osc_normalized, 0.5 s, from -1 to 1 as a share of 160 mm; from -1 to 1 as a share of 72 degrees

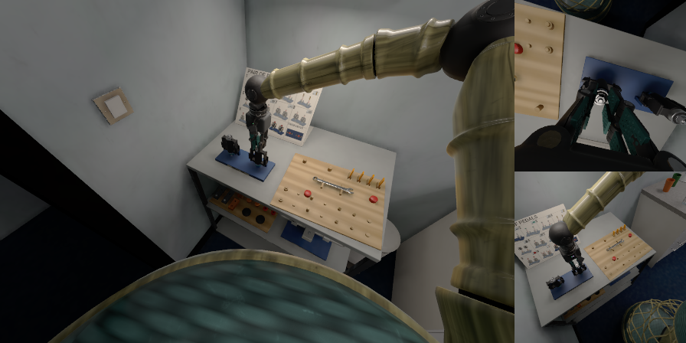R 700 161 155, -1 -1 -100, 29 96 -1, 20. Camera 125 19 684, 62 16 -76, 25 -97 0

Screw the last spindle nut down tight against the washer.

[0.002, 0.001, 0.000, 0.002, 0.004, 0.795, 0.64]
